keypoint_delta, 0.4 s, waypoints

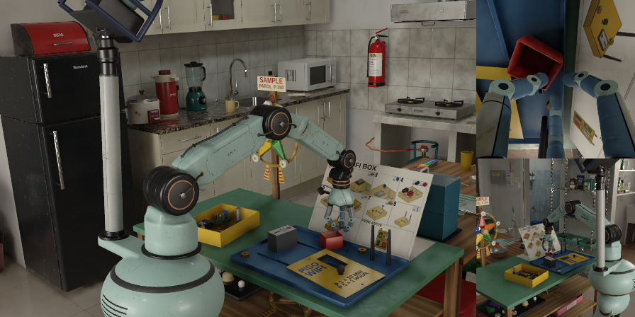R 330 730 1732, 0 100 0, 97 0 22, 24, tips 0 -20 146, 17 10 146, -17 10 146. Base. Camera 804, -1 26 97, 100 5 0

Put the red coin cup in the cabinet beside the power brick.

R500526500496501500504501502t500500500i500500500m500500500 B500500500
